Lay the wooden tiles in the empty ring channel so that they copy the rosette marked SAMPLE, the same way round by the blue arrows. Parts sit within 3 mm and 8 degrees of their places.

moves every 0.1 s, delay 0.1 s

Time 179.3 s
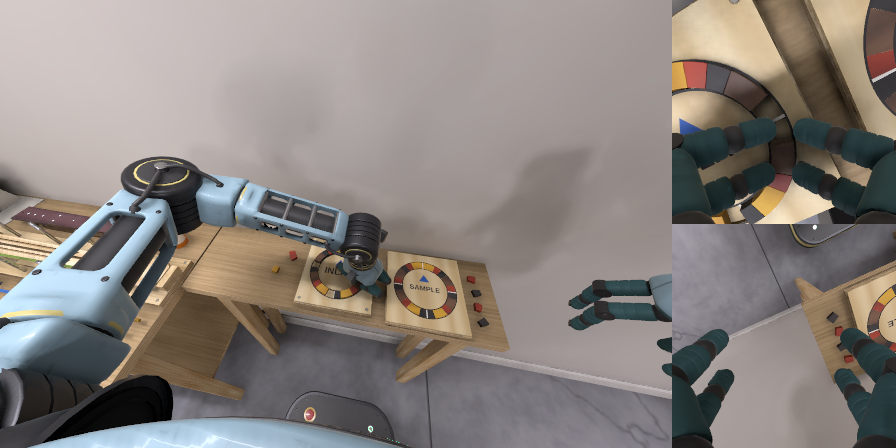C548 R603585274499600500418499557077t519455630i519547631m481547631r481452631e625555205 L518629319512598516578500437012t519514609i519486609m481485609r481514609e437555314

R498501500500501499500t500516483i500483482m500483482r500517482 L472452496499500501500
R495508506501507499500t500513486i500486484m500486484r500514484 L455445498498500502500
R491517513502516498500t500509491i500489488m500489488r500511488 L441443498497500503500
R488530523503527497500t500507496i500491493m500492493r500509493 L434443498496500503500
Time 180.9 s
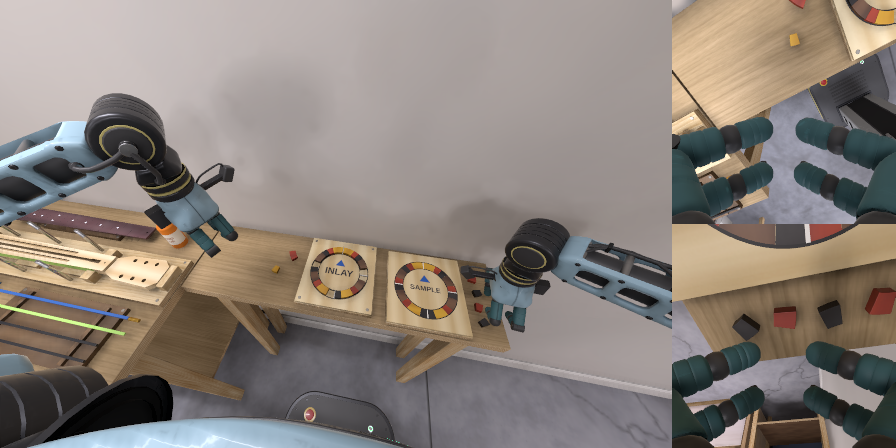C548 R593629300519598492539500592028t519478609i519522609m481522609r481478609e625557244 L435586316503600503577499437013t519515609i519485609m481485609r481515609e378550265

L453501497497500504500
R500500499 L471501498
L486500499
hold
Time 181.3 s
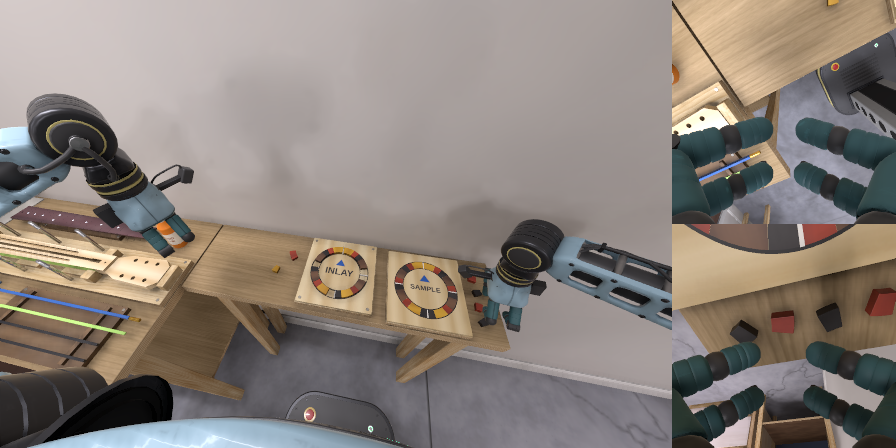C548 R593629301519598492539500592028t519478609i519522609m481522609r481478609e625557245 L423587316500600500577500437013t519515609i519485609m481485609r481515609e376552259

hold
hold
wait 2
L501500499
hold
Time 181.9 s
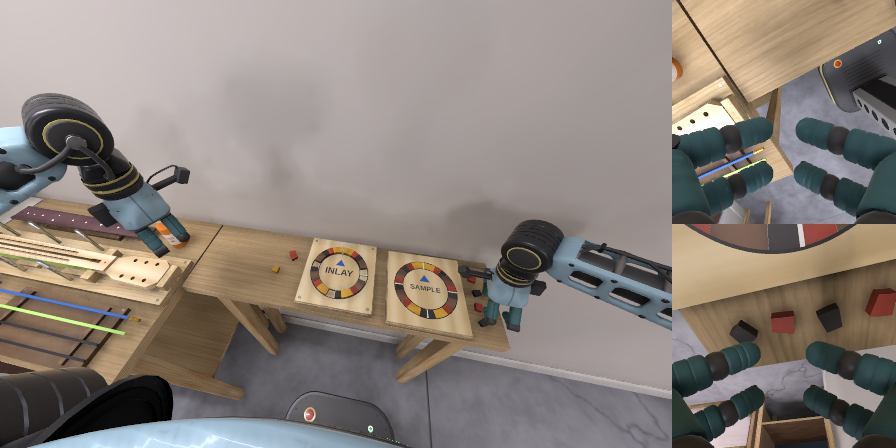C548 R592629301519598492539500592028t519478609i519522609m481522609r481478609e625557245 L422587316500600500577500437013t519515609i519485609m481485609r481515609e376552259

hold
L501499498
hold
hold
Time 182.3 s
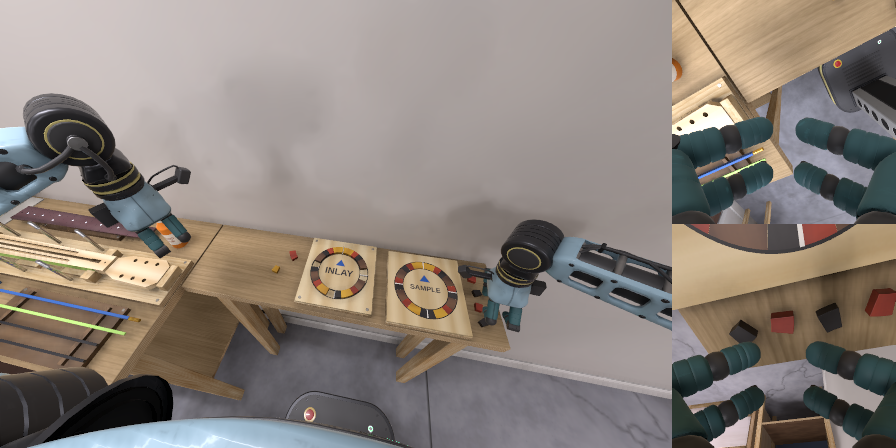C548 R592629301519598492539500592028t519478609i519522609m481522609r481478609e625557245 L422587316499600500577500437013t519515609i519485609m481485609r481515609e376552259

hold
R499509499t500505500i500495500m500495500r500505500
R499518499e499502504
R499520499t500505500m500495500r500505500
R500515499t500505500i500495500m500495500r500505500
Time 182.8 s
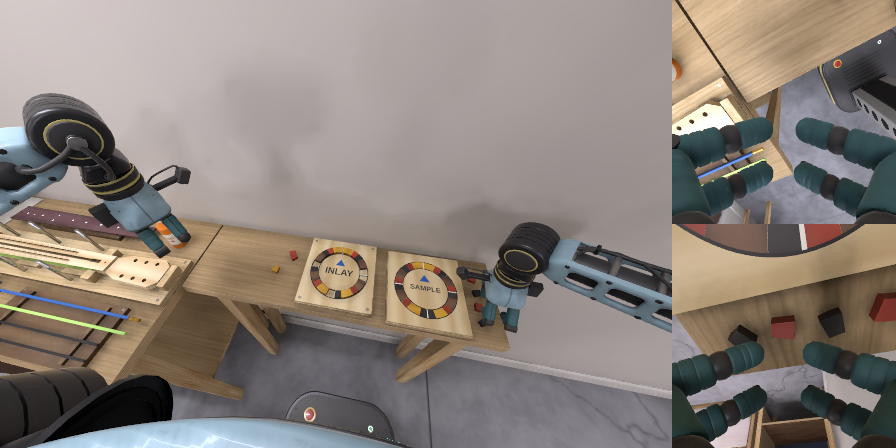C548 R592633301520598492539500592020t519482609i519518609m481518609r481482609e625558246 L422587316500600500577500437013t519515609i519485609m481485609r481515609e376552259

Rt500505500i500495500m500495500r500505500
R500503499t500505500i500495500m500495500r500505500
Rt500505500i500495500m500495500r500505500
Rt500505500i500495500m500495500r500505500
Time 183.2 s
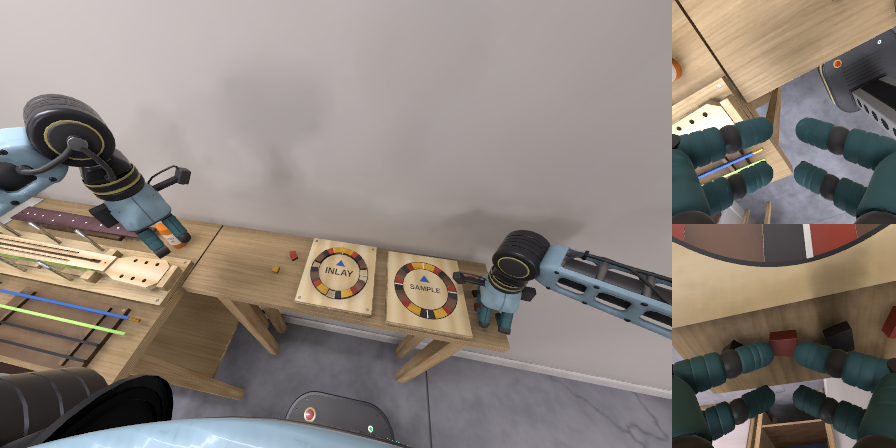C548 R592636301520598492539500592009t519487609i519513609m481513609r481487609e625559246 L422587316500600500577500437013t519515609i519485609m481485609r481515609e376552259

Rt500499500i500501500m500495500r500505500
Rm500495500r500505500
Rm500495500r500505500
R500500499t500502499i500498499m500499499r500501499
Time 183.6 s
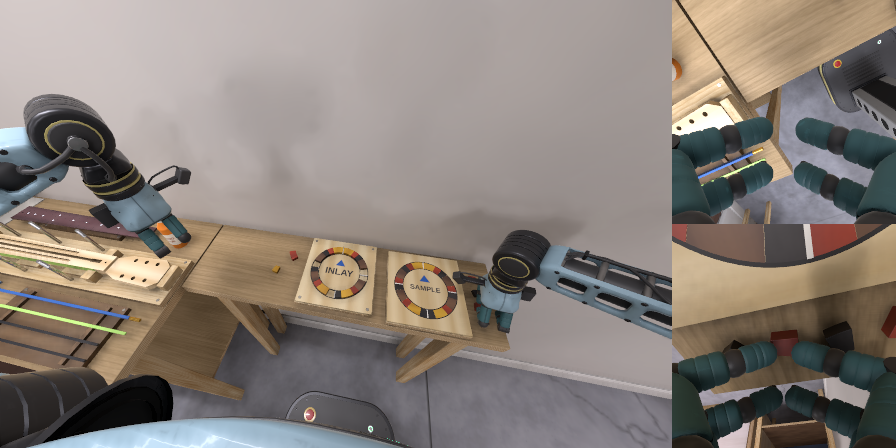C548 R592636301519598492539500592009t519487609i519513609m481507609r481492609e625559246 L422587316500600500577500437013t519515609i519485609m481485609r481515609e376552259

R500498498t500504498i500495498m500498497r500502497
R499495499t500503499i500496499m500499498r500501498
R494486501500497500500
R485477505500493500500i500496498
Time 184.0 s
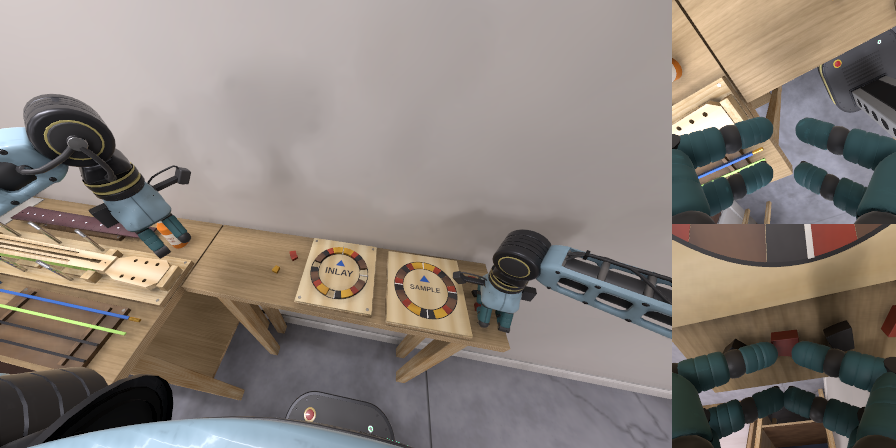C548 R591635301519598492538500592008t519488609i519513610m481506608r481493608e625558246 L422587316499600500577500437013t519515609i519485609m481485609r481515609e376552259

R471474510500486500500
R456476515500479500500
R441484521500472500500i500496497e478497546
R430492525500467500500e468497556
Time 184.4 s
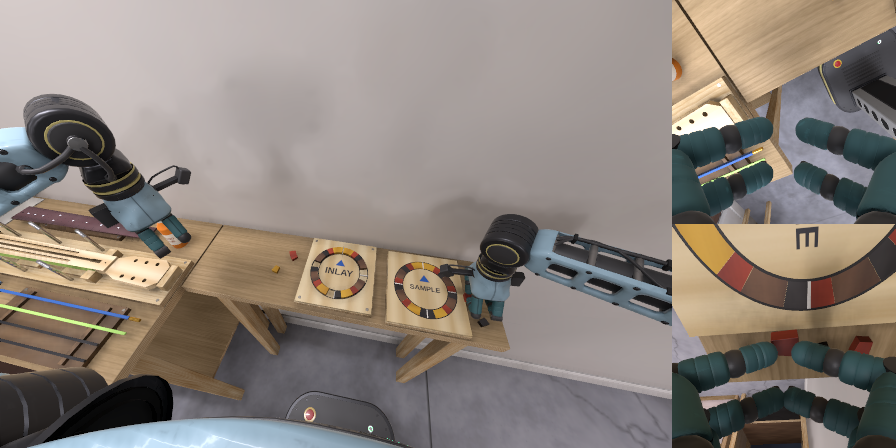C548 R578627306521598497517500599008t519488609i519513610m481506608r481493608e621557256 L422587316499600500577500437013t519515609i519485609m481485609r481515609e376552259

R423497527500464500500m500499499r500501499
R420499527500463500500t500503498i500495496m500498498r500502498
R419499527500462501500
R418500526500462501500t500504498i500494496m500497498r500503498e443502546
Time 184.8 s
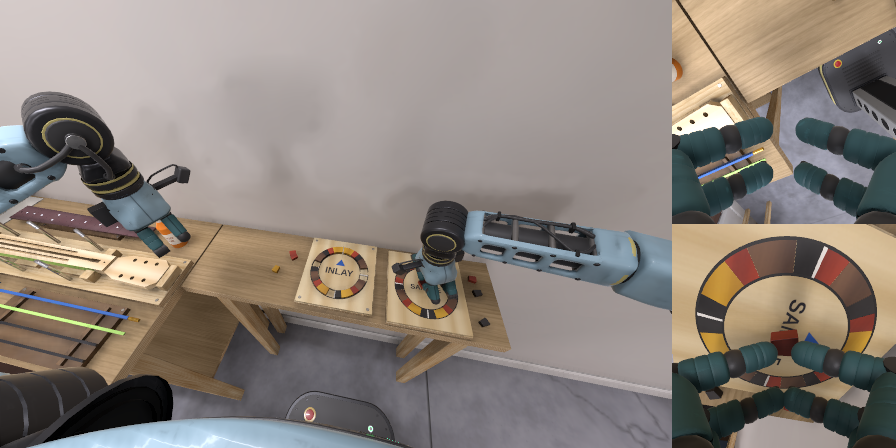C548 R551625316521598505473501596008t519488609i519513609m481506608r481493608e605557276 L422586315499600500577500437013t519515609i519485609m481485609r481515609e376552259

R418500526500462501500i500493496m500496498r500504498e440500540
R417500526501462501500t500505497i500493495m500496497r500504497
R417499526501462501500
R417499525501463502500
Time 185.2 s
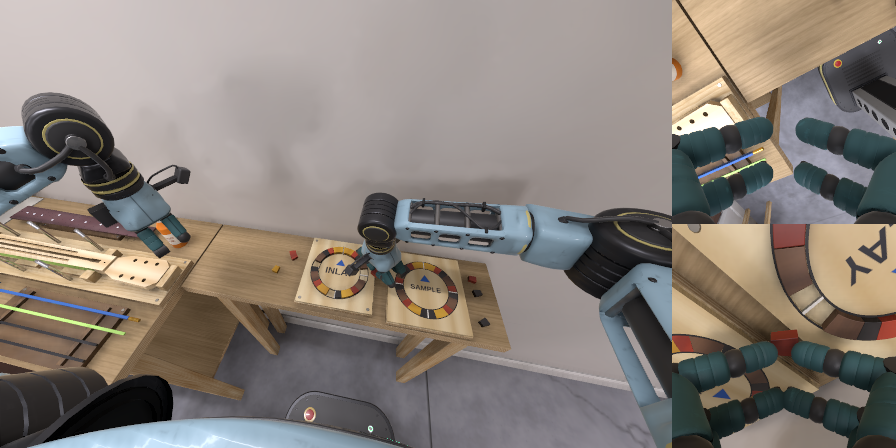C548 R523625326517598513434502575008t519488609i519513609m481506607r481494607e583557289 L422586315499600500577500437013t519515609i519485609m481485609r481515609e376552259

R420500524501464502500
R426503521501467502500e434505508
R440506517501472501500e445505502
R455509512502479501500e457506499
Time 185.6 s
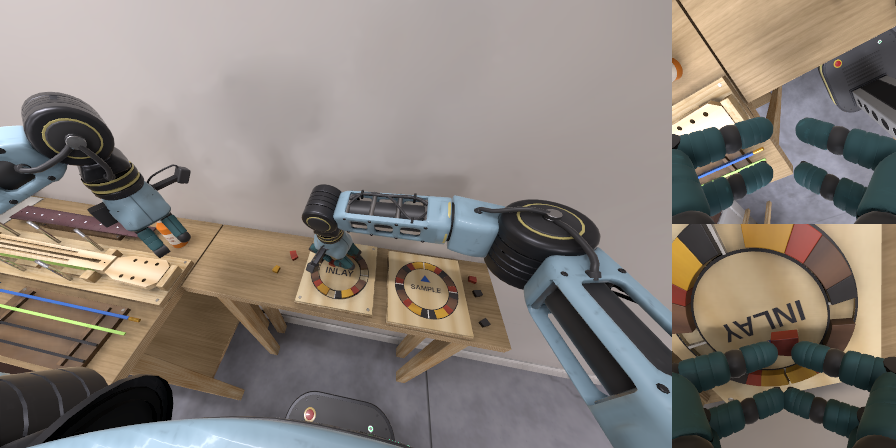C548 R497627334510598517410502543008t519488609i519513609m481506607r481494607e560560293 L423587315499600500577500437013t519515609i519485609m481485609r481515609e377552258

R474508507502487501500e475505498
hold
hold
Rt500503498i500494496m500498499r500502499
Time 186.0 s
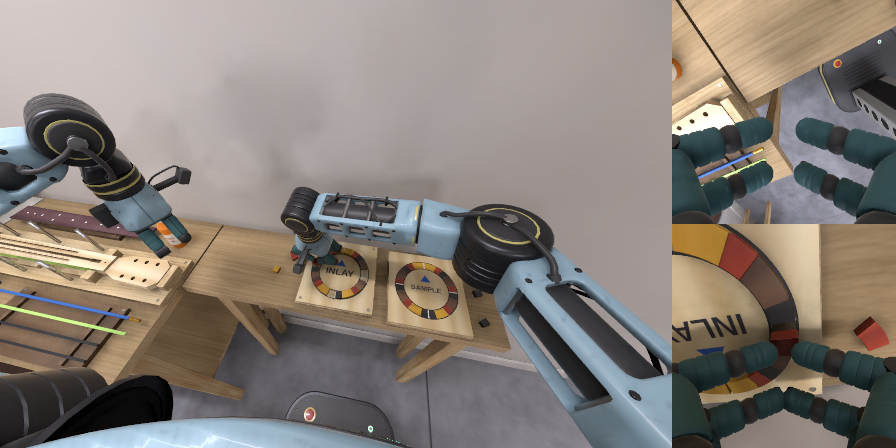C548 R490629336508598519406501533008t519488609i519513609m481506607r481494607e554561292 L423587315500600500577500437013t519515609i519485609m481485609r481515609e377552259

Rt500502499i500496498m500499500r500501500
Rm500499500
R500501499500501501500
R501503500i500496497m500499499r500501499
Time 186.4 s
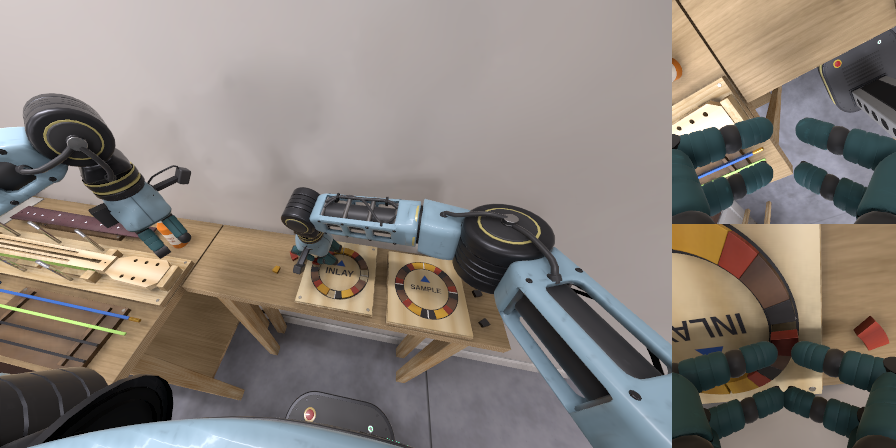C548 R490629336507598520406500533008t519488609i519513609m481506608r481493608e554561292 L423587315500600500577500437013t519515609i519485609m481485609r481515609e377552258

R501504500
R501505499501501500500
R501505499
R501505499
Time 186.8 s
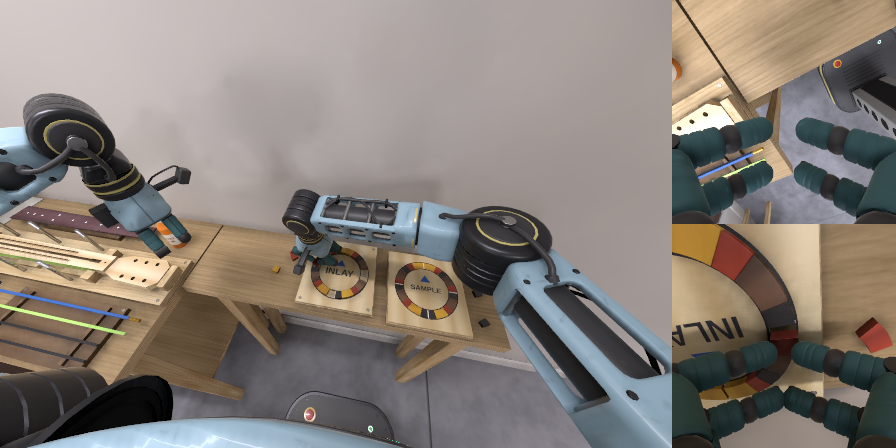C548 R490631336507598520406500534008t519488610i519512609m481506608r481493608e554562292 L423587315500600500577500437013t519515609i519485609m481485609r481515609e376552258

R502504499500500500500
R503503498
Rt500503498
R500502499i500497499
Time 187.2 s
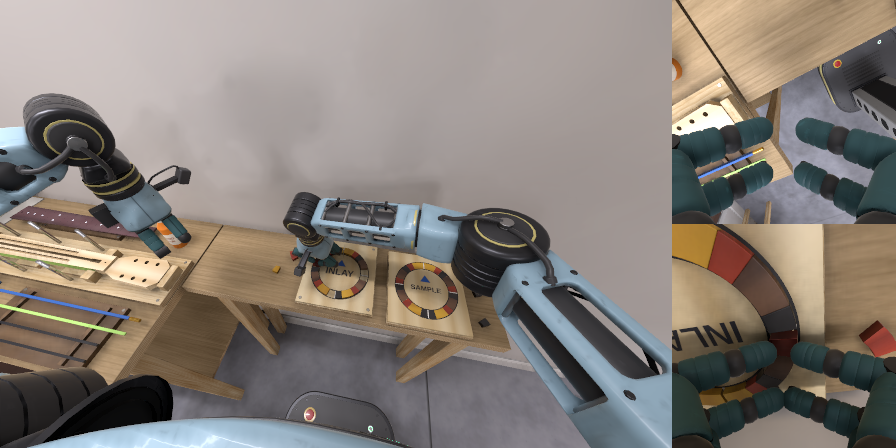C548 R490632336507598520406500534008t519488610i519512608m481506608r481493608e554562292 L423587315500600500577500437013t519515609i519485609m481485609r481515609e376552258

R499501499
R500501499
R501501499
Rt500503498i500495497
Rm500498498r500503498
Rt500504498i500494497m500497498
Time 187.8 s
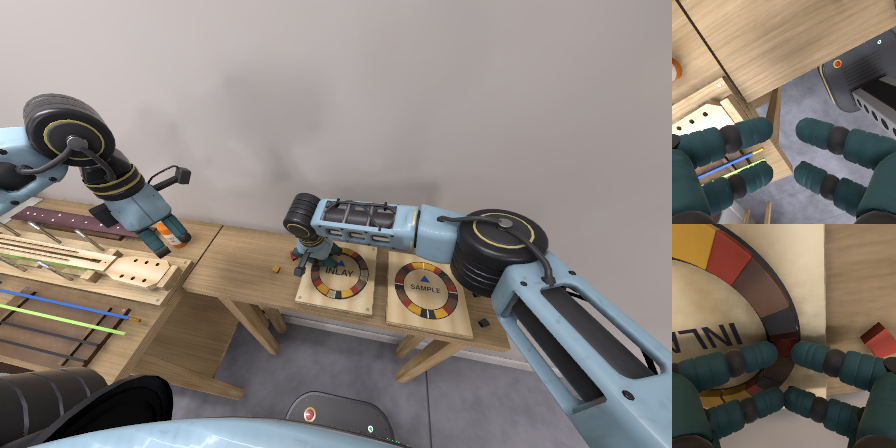C548 R490632336507598520406500534008t519488609i519513609m481506608r481493608e554563292 L423587315500600500577500437013t519515609i519485609m481485609r481515609e376552259

Rt500504497i500494496m500496497r500504497
Rt500505497i500493496
Rt500504498i500495497m500497498r500503498
Rt500501499i500498499m500499499r500501499
R501499499t500499500i500501500m500501500r500499500
R501497499t500496500i500504500m500504500r500496500
R502493498t500496500m500504500r500496500
R508485498t500498500i500502500m500507500r500494500
R516480497m500506501r500495501
R531482496r500496501
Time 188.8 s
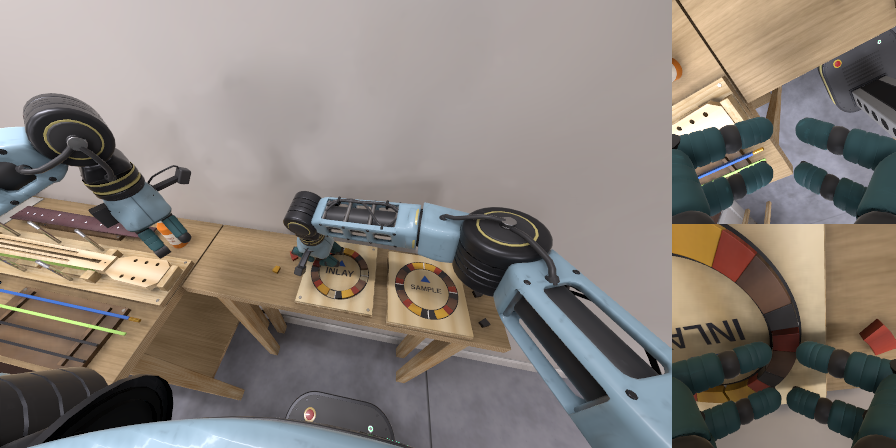C548 R492630336507598520406500534015t519485609i519516609m481512608r481488608e557561293 L423587315500600500577500437013t519515609i519485609m481485609r481515609e377552258

R547489495
R563496494e558491495
R575498492
R581499491
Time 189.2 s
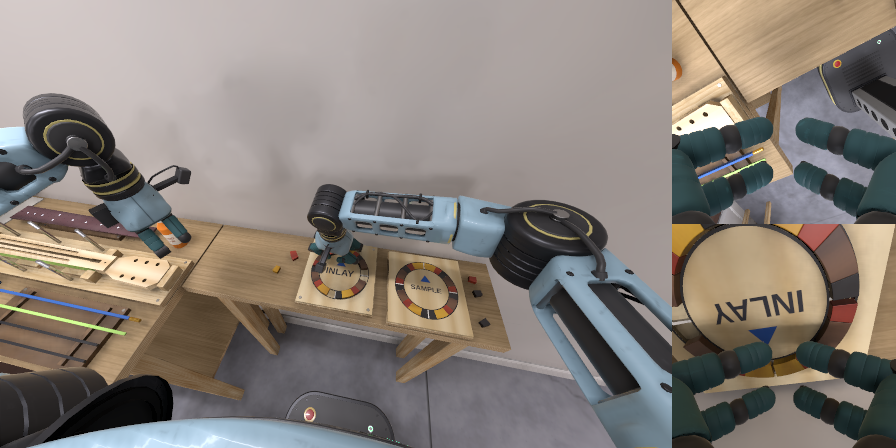C548 R508626335507598521406499534014t519485609i519516609m481514609r481486609e576558291 L423587315500600500577500437013t519515609i519485609m481485609r481515609e376552258

R583500491499499500500
R584500491e565494468
R584500491e560494463
R584500491499500499500e556494458
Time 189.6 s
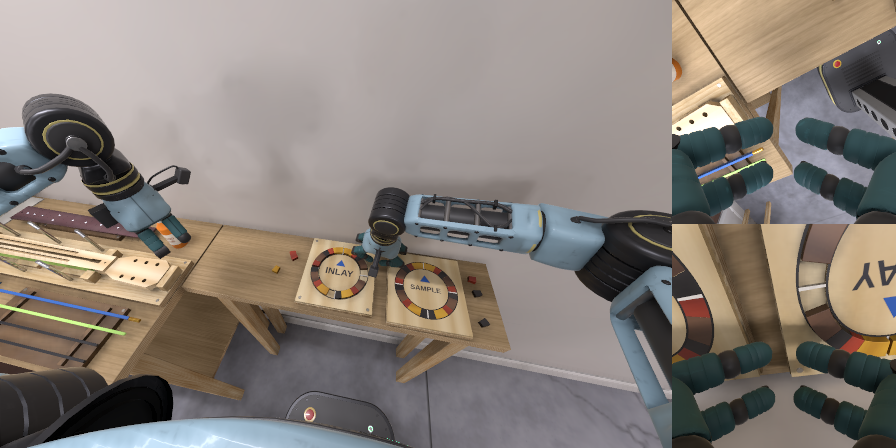C548 R536626332506598521406499533014t519485609i519516609m481515609r481486609e600556280 L422587315500600500577500437013t519515609i519485609m481485609r481515609e376552258

R584500491e550494455
R584500491499500499500
R583501491
R579504491
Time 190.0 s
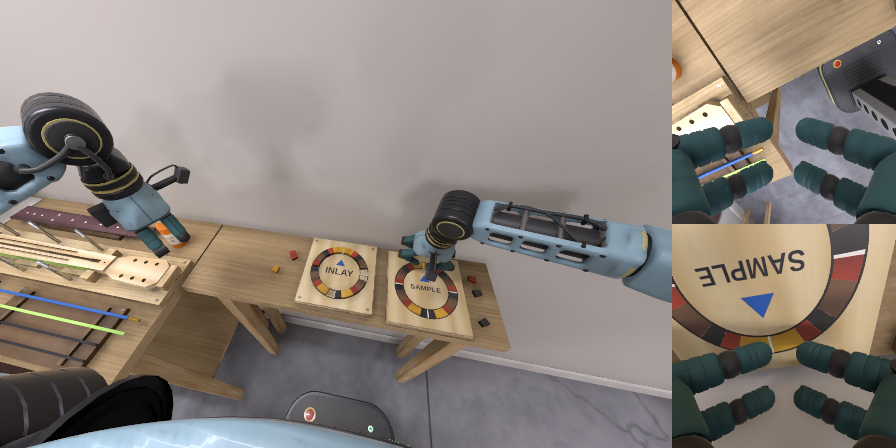C548 R564625329506598520406499533014t519485609i519516609m481515609r481486609e616554264 L422586315500600500577500437013t519515609i519485609m481485609r481515609e376552258

R573508491
R560511493
R545513495500500499500
R526509497
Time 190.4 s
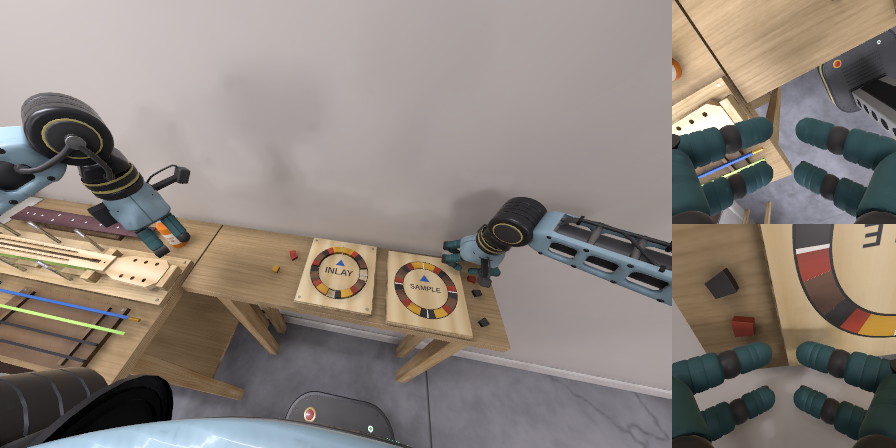C548 R588628327506598520406499533014t519485609i519516609m481515609r481486609e623555251 L422586316500600500577500437013t519515609i519485609m481485609r481515609e376552259

R512504498
hold
hold
hold
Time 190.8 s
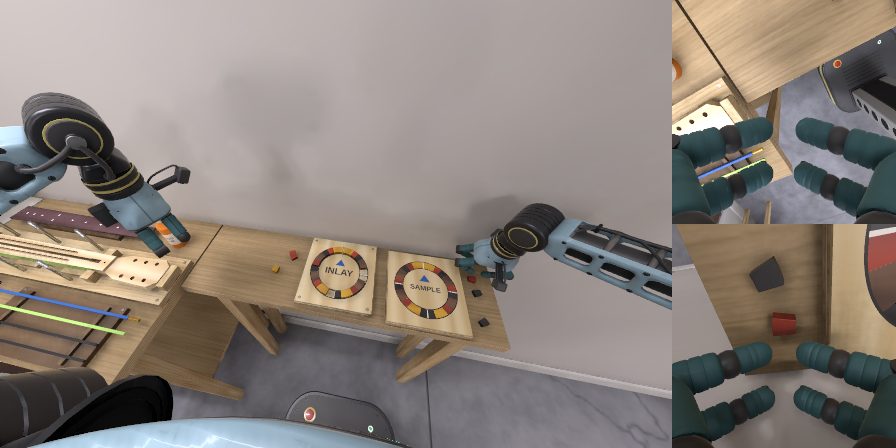C548 R593630326507598520405500533014t519485609i519516609m481515609r481486609e623556250 L422586316500600500577500437013t519515609i519485609m481485609r481515609e376552259

R500508498
R500515497
R500517497e498503504
R500513498e498502504
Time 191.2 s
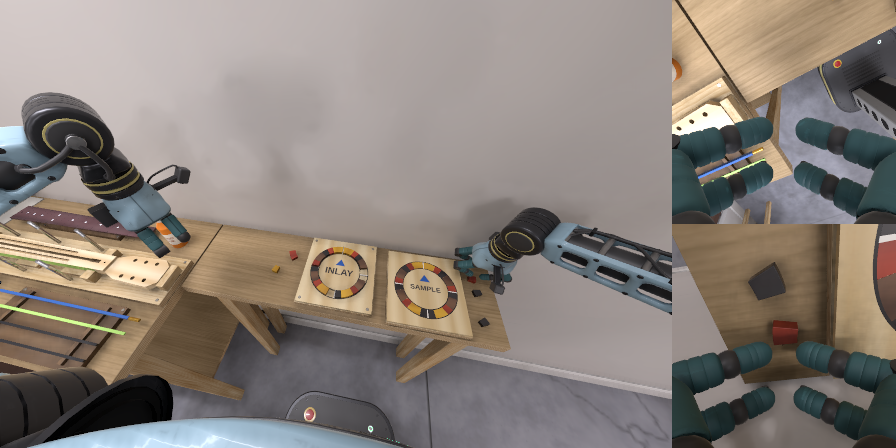C548 R593634326507598520406500533014t519485609i519516609m481515609r481486609e623557250 L422586316500600500577500437013t519515609i519485609m481485609r481515609e376552259

R500508499e499501502
Re499499503
hold
hold
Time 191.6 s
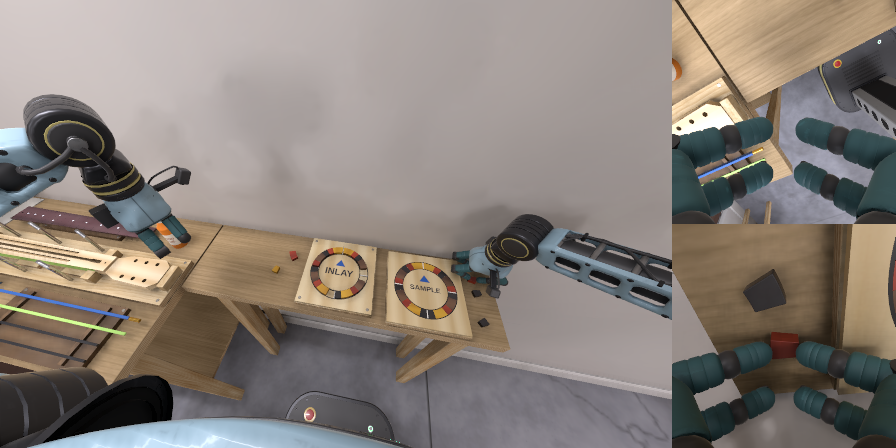C548 R593636326507598520405500533014t519485609i519515609m481515609r481486609e623556251 L422586316500600500577500437013t519515609i519485609m481485609r481515609e376552259

hold
hold
Rt500505500i500495500m500496500r500505500
hold
Rt500505500m500496500
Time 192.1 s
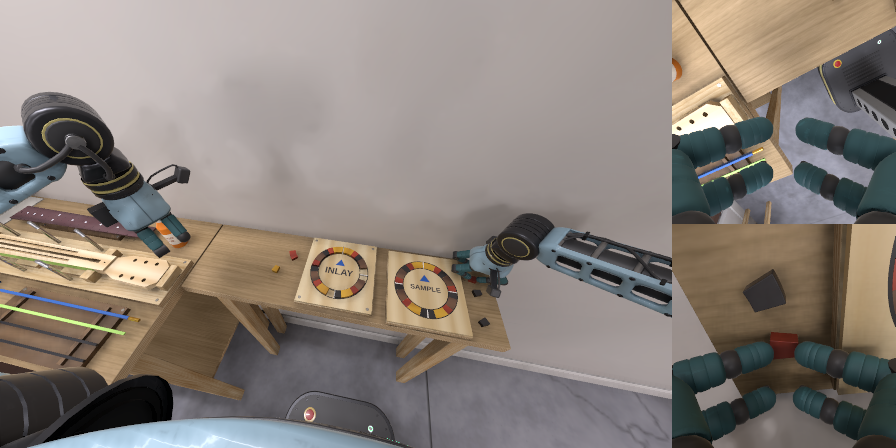C548 R593636326507598520405500533009t519488609i519513609m481512609r481489609e623556251 L422586316500600500577500437013t519515609i519485609m481485609r481515609e376552259

Rt500499500i500501500m500496501r500505501
Rm500496501r500505501
Rm500495501
R500500499m500495500r500504500
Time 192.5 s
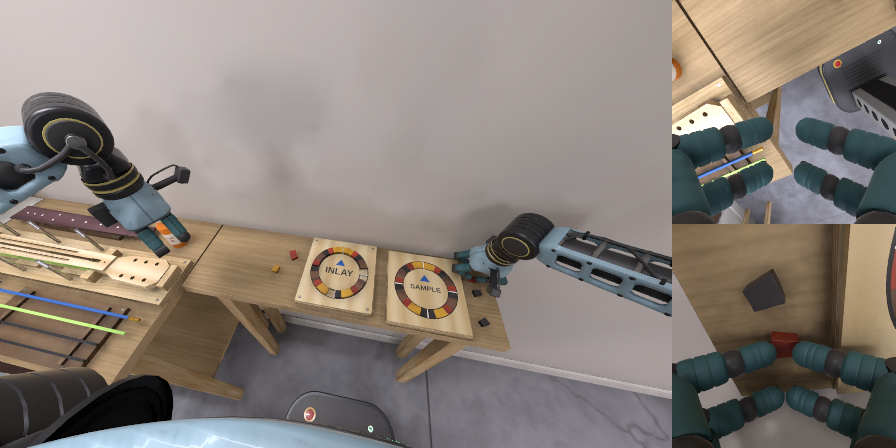C548 R593636326507598520405500533010t519487609i519513609m481508610r481493610e623556251 L422586316500600500577500437013t519515609i519485609m481485609r481515609e376552259

Rt500502499i500497499m500498498r500502498
Rt500503498i500496498m500498496r500503496
Rt500503499i500497499m500499497r500502497
R500499499i500497499m500498498r500502498
R500497499
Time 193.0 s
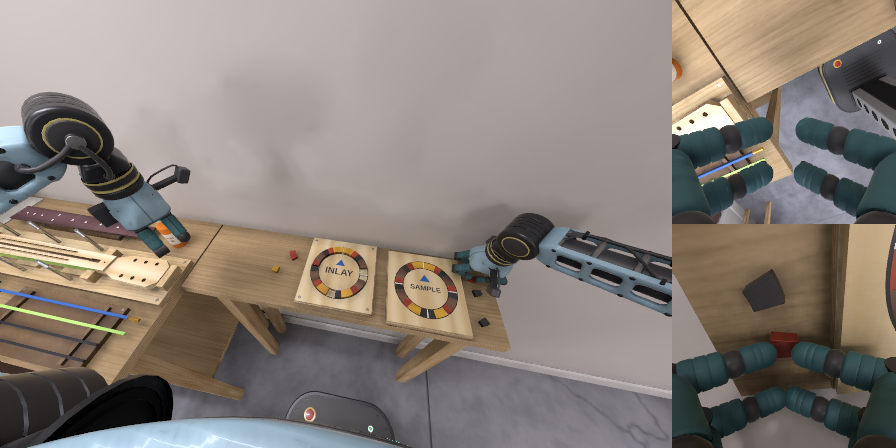C548 R593636326507598520405500533008t519488608i519513608m481507608r481494608e623556251 L422586316500600500577500437013t519515609i519485609m481485609r481515609e376552259

R497491499500499500500
R490481500
R478475500500497500500
R462474501500495500500
